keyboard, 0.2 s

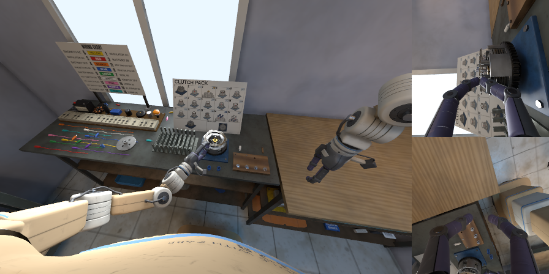R 367 449 219, 0 100 0, -51 0 -86, 27, tips 0 -22 146, 0 22 146. L 10 539 409, 61 0 80, 0 100 0, 0, tips 0 6 145, 0 -7 146. Base. Head 8 49. Camera 1441, 0 76 65, 100 0 0

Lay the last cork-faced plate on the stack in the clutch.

L> f7
